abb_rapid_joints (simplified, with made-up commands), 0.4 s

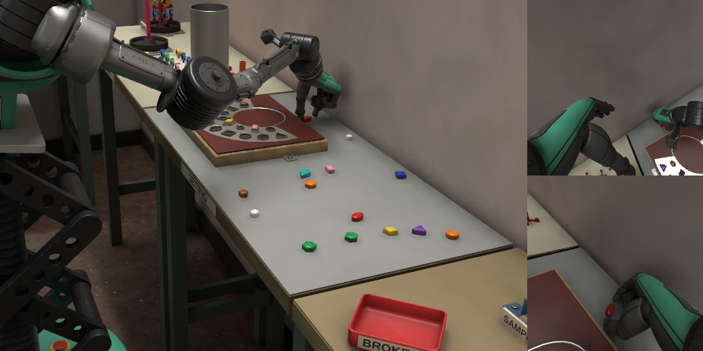R joints 67 8 -55 59 48 -55 20, 661 43 18, -6 21 -98, 92 38 3, 20, tips 15 22 125, 15 71 126, 6 43 74, -10 41 66, -22 40 59. L joints 103 29 -56 86 60 -103 45, 587 119 370, 0 0 -100, -100 0 0, 96, tips 15 12 123, 21 -106 124, 4 -106 125, -13 -107 122, -28 -104 102. Torso joints 218. Base. Camera -35 -1288 563, 37 83 -42, 92 -39 3
T_ROB_R: MoveAbsJ [66.9,8.3,-55.2,59.0,47.5,-55.0,20.2], v10, fine, tool0;
T_ROB_R: g_MoveTo 19.8;
T_ROB_R: Set_thumb [14.8,22.4,124.7];
T_ROB_R: Set_index [14.9,71.1,125.8];
T_ROB_R: Set_middle [6.2,43.4,74.0];
T_ROB_R: Set_ring [-10.0,40.7,65.7];
T_ROB_R: Set_little [-21.5,39.5,59.2];
T_ROB_L: MoveAbsJ [103.5,29.4,-56.0,85.9,60.2,-102.7,44.7], v10, fine, tool0;
T_ROB_L: g_MoveTo 96.0;
T_ROB_L: Set_thumb [15.1,12.0,123.1];
T_ROB_L: Set_index [21.1,-105.7,124.2];
T_ROB_L: Set_middle [4.0,-106.2,125.3];
T_ROB_L: Set_ring [-12.5,-106.9,121.5];
T_ROB_L: Set_little [-28.1,-104.4,102.2];
Set_torso [217.5];
Set_base [0.0,0.0,0.0];

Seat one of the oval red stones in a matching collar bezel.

T_ROB_R: MoveAbsJ [66.6,8.2,-55.2,58.6,47.5,-54.5,19.9], v10, fine, tool0;
T_ROB_R: g_MoveTo 8.3;
T_ROB_R: Set_thumb [14.9,30.5,124.7];
T_ROB_R: Set_index [15.4,61.2,125.9];
T_ROB_R: Set_middle [6.6,43.4,74.2];
T_ROB_R: Set_ring [-10.4,40.7,65.3];
T_ROB_R: Set_little [-21.3,39.5,59.2];
T_ROB_L: MoveAbsJ [103.4,29.3,-56.0,85.8,60.2,-102.6,44.7], v10, fine, tool0;
Set_base [0.0,0.1,0.0];
